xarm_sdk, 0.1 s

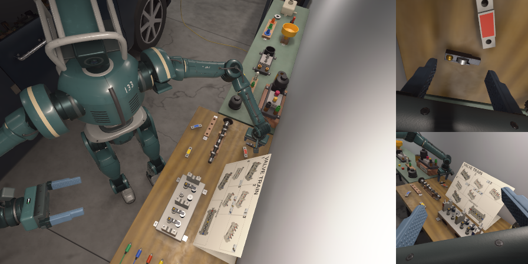R 380 -218 1251, 20 96 -18, 92 -12 38, 110. L 398 581 862, -13 22 -97, -86 -51 0, 72. Base. Camera 687 -89 1903, -40 36 -84, 55 83 9
right.set_servo_cartesian([379.7, -217.8, 1251.2, 114.8, -65.3, 145.5])
right.set_gripper_position(850)
left.set_servo_cartesian([398.2, 581.1, 862.3, -179.9, 14.6, -59.3])
left.set_gripper_position(553)
base.move(0.0, 0.0, 0.0)

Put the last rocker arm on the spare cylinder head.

left.set_servo_cartesian([399.2, 581.3, 851.3, -180.0, 14.6, -59.4])
